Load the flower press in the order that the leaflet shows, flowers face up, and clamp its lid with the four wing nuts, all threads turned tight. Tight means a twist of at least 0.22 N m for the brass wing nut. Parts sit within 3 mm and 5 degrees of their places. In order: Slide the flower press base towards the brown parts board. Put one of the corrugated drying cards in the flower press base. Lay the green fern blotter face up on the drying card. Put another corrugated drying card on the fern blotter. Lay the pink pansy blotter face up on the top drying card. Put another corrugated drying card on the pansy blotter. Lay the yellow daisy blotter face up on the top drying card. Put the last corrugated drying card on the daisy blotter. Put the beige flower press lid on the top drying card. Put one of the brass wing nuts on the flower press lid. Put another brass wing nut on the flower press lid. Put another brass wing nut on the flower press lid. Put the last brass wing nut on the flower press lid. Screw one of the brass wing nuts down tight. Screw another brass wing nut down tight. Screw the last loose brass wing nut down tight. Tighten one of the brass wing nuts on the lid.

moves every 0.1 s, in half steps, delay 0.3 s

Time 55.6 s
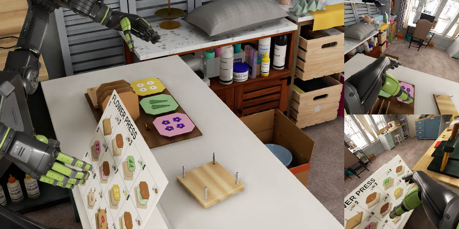C533 R442653450551562559570511429096t515488623i521606624m504606625r487607622l472604602e365672395 L478642580554567450435496424096t515512623i521394624m504394625r487393622l472396602e388623642

hold
R500496500 L500496500
R500488500e500490500 L500488500e500490500
R500478500e500478500 L500478500e500478500
R500468500e497468499 L500468500e500468500
R502460499e502462499 L500460500e500462500
R502450499e507456502 L500452500e499456498
R501448502e507454502 L503450501e499454498
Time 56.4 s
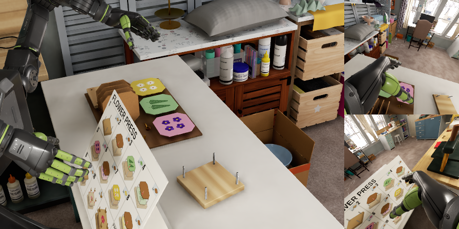C533 R442649450551562559570511429096t515488623i521606624m504606625r487607622l472604602e365668395 L478639580554567450435496424096t515512623i521394624m504394625r487393622l472396602e388619642

R501452502e504456501 L503452501e499456498
R500458500e503460501 L500456500e500458500
R500458500e500460500 L500458500e500458500
R500456500e500458500 L500458500e500458500
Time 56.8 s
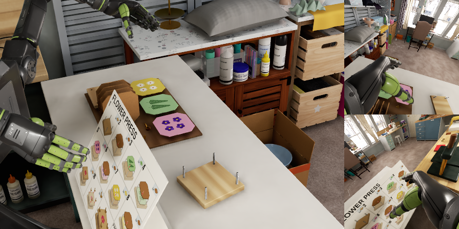C533 R442638450551562559570511429096t515488623i521606624m504606625r487607622l472604602e367658395 L478627580554567450435496424096t515512623i521394624m504394625r487393622l472396602e387609642

R500458500e497458499 L500460500e500460500
R500458500e500460500 L500458500e500460500
R498460501e500460500 L500458500e500460500
R501462502e497460499 L500460500e501460502
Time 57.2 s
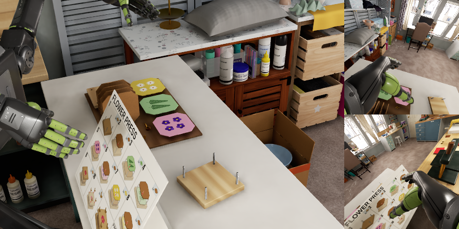C533 R442630450551562559570511429096t515488623i521606624m504606625r487607622l472604602e367649395 L478619580554567450435496424096t515512623i521394624m504394625r487393622l472396602e387600642

R501460502e497458499 L498460501e501460502
R500456500e500458500 L499456503e500458500
R498456501e500458500 L501456502e500458500
R498458501e500458500 L500458500e500458500
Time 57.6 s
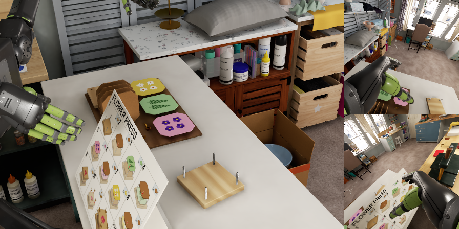C533 R442620450551562559570511429096t515488623i521606624m504606625r487607622l472604602e367640395 L478610580554567450435496424096t515512623i521394624m504394625r487393622l472396602e388591642

R500456500e500458500 L500456500e500458500
R500456500e500458500 L498456501e500458500
R498456501e500458500 L498456501e500458500
R498458501e498458501 L498458501e500458500
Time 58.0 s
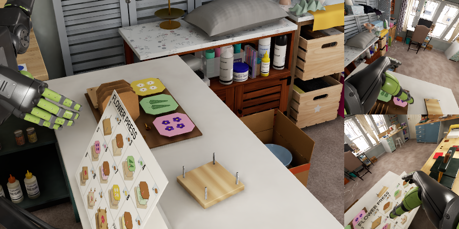C533 R442611450551562559570511429096t515488623i521606624m504606625r487607622l472604602e367631395 L478600580554567450435496424096t515512623i521394624m504394625r487393622l472396602e387582642

R498458501e497458499 L500458500e500458500
R498462501e496460499 L500464500e501460502
R498472501e489464498 L498472501e501466504
R500484500e491478499 L498484501e501480504
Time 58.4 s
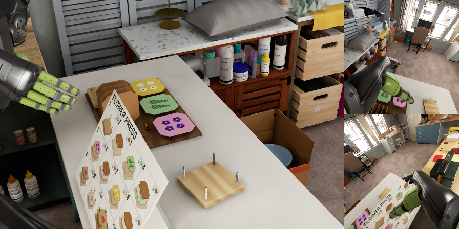C533 R442603450551562559570511429096t515488623i521606624m504606625r487607622l472604602e367622395 L478592580554567450435496424096t515512623i521394624m504394625r487393622l472396602e387573642

R498492501
hold
hold
hold
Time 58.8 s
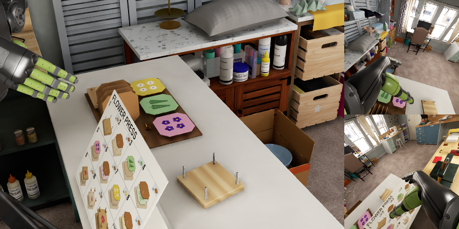C533 R442598450551563559570511429096t515488623i521606624m504606625r487607622l472604602e365617395 L479588580554567450435496424096t515512623i521394624m504394625r487393622l472396602e388568642

hold
L498496501 B501498501
B504491504
B509479510
B515467517
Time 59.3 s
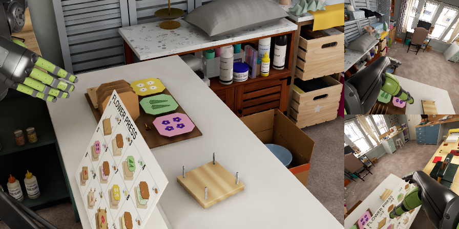C533 R442598450551563559570511429096t515488623i521606624m504606625r487607622l472604602e365617395 L479588580554567450435496424096t515512623i521394624m504394625r487393622l472396602e388568642

B520457522
B523450525
B524446527
B524447527
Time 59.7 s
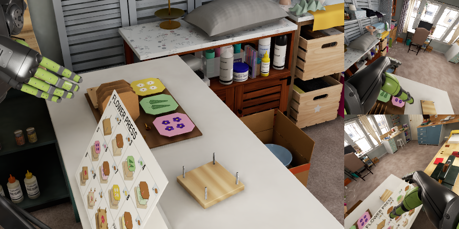C533 R447598444549563561572510431096t515488623i521606624m504606625r487607622l472604602e374617382 L478587575556567451438496422096t515512623i521394624m504394625r487393622l472396602e386568629

B522452525
B519460521
B514470515
B508482509
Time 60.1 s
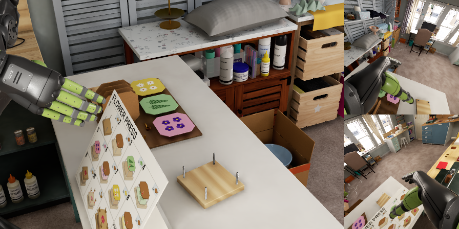C533 R461599425544562565577511438096t515488623i521606624m504606625r487607622l472604602e392617360 L482587558560568457444496417096t515512623i521394624m504394625r487393622l472396602e384568608

hold
hold
hold
hold
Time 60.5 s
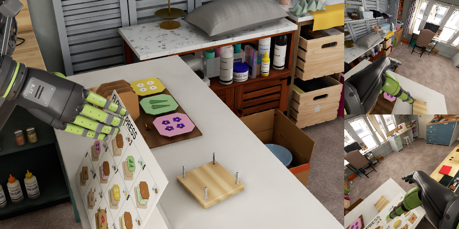C533 R468599417541562567580511441096t515488623i521606624m504606625r487607622l472604602e401617352 L484588551561568459448496415096t515512623i521394624m504394625r487393622l472396602e383569600

hold
hold
hold
hold
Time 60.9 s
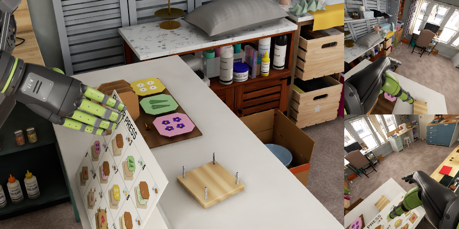C533 R467598419541563566580510441096t515488623i521606624m504606625r487607622l472604602e400617352 L483588553561567459447496415096t515512623i521394624m504394625r487393622l472396602e384568600

hold
hold
hold
L499500504
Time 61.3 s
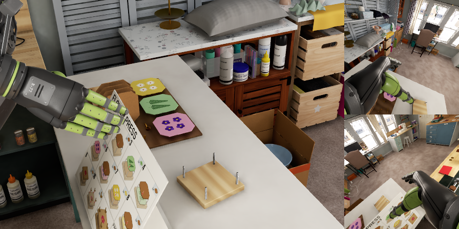C533 R467598418541562566580511441096t515488623i521606624m504606625r487607622l472604602e400617352 L483588552561568459448496415096t515512623i521394624m504394625r487393622l472396602e384568600

L499504515
L499508528499498503500
L499516540497498503500e489526518
L498524551495500504500e487536523
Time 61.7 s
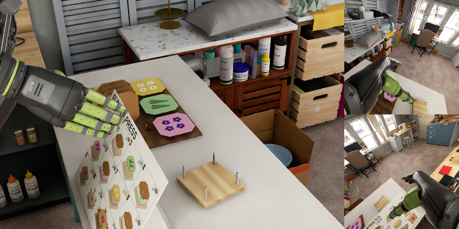C533 R467598418541562566580511441096t515488623i521606624m504606625r487607622l472604602e400617352 L483588554561568459448496415096t515512623i521394624m504394625r487393622l472396602e383570601

L498532558496502506500e487548530
L500542561496502506500e490556533
L502554561494504508500e493566534
L503568554493506511500e498574532
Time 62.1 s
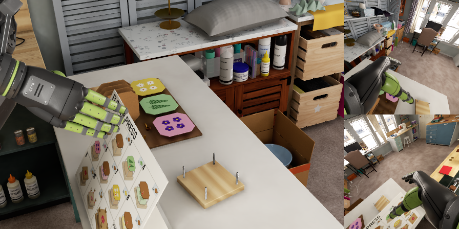C533 R467598419541562566580511441096t515488623i521606624m504606625r487607622l472604602e400617352 L483593564559568457448491415096t515512623i521394624m504394625r487393622l472396602e381577606

L507582544493510511500e504586530
L508592531495516510500e508588525
L510596518502526512500e517592520
L513590506510536511500e528594514
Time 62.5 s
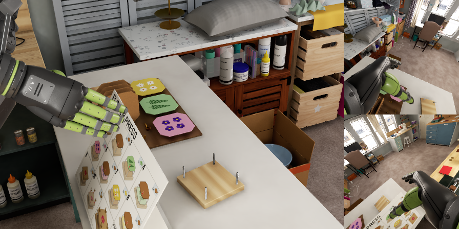C533 R467598419541562566580511441096t515488623i521606624m504606625r487607622l472604602e400617352 L484606574553570451445485418096t515512623i521394624m504394625r487393622l472396602e381594613

L512582498518542511500e534586506
L513578489522546507500e538580500
L514578480523550507500e542576494
L516576471525554504500e548578486
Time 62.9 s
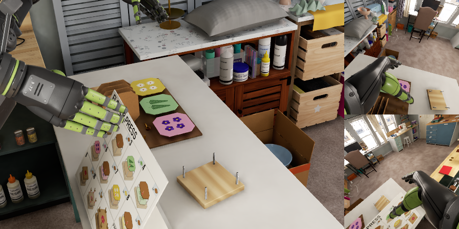C533 R467598419541563566580511441096t515488623i521606624m504606625r487607622l472604602e400617352 L486628577532576444427483434096t515512623i521394624m504394625r487393622l472396602e386614616

L516572461523558501500
L516572452523562499500
L517566444524564496500
L517558437523564494500
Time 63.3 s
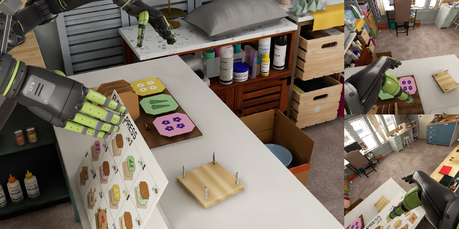C533 R467598419541562566580511441096t515488623i521606624m504606625r487607622l472604602e400617352 L489645571508586450407489466096t515512623i521394624m504394625r487393622l472396602e396630613

L517554431523564492500
L516548429522564490500e558546459
L514542428521562487500e555542456
L512534428518560485500e550534456
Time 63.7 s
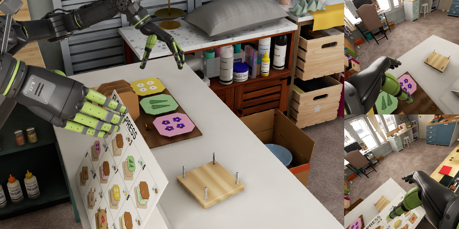C533 R467598419541563566580511441096t515488623i521606624m504606625r487607622l472604602e399617352 L492658561492593463400494506096t515512623i521394624m504394625r487393622l472396602e408642606

L510528431518556485500e549524456
L510524435516552486500e545520459
L509518440514548487500e540516461
L507512445513542487500
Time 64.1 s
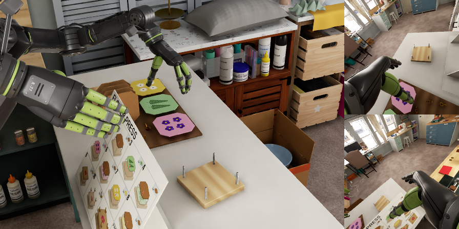C533 R467598419541563566580511441096t515488623i521606624m504606625r487607622l472604602e400617352 L496667544489598485415499553096t515512623i521394624m504394625r487393622l472396602e419649597

L505508454509536489500
L502508463508530491500
L501504470506522492500
L500502481504514494500
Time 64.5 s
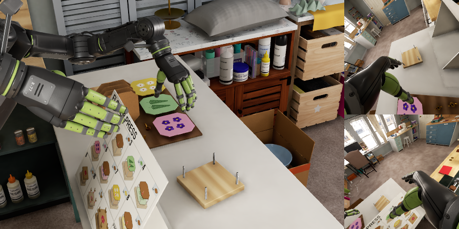C533 R467598418541562566580511441096t515488623i521606624m504606625r487607622l472604602e400617352 L498671533496600496437500578096t515512623i521394624m504394625r487393622l472396602e427652589

L501500489501508497500
hold
hold
hold
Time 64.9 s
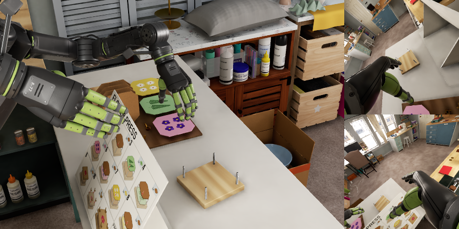C533 R467598418541562566580511441096t515488623i521606624m504606625r487607622l472604602e399617352 L499672528499600500447499585096t515512623i521394624m504394625r487393622l472396602e430652586

hold
L496496501
hold
L496496501
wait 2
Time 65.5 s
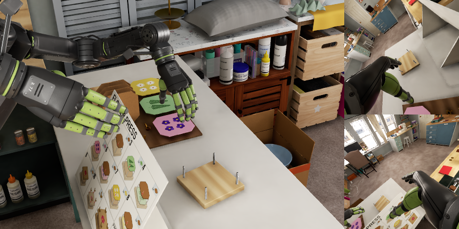C533 R467598418541562566580511441096t515488623i521606624m504606625r487607622l472604602e399617352 L499672528499600500447500585096t515512623i521394624m504394625r487393622l472396602e430652587

hold
Lt500501499i500498499
Lt500508497i500491496m500495498r500498499
Lt499515492i500484491m500490494r500492495l499495497
Lt500520487i500479485m500482487r500485490l499489492
Lt500517487i500483488m500482486r500483488l498483485
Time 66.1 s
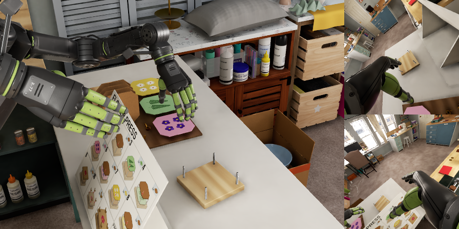C533 R467598418541562566580511441096t515488623i521606624m504606625r487607622l472604602e399617352 L499672528499600500447500585096t515514622i521394624m504393625r487393621l472396602e430652587

Lt500510491i500490490
Li500495494m500493494r500492494
Lt500501498i500498497m500497498r500494495l500496495
Lt500500499l499496495
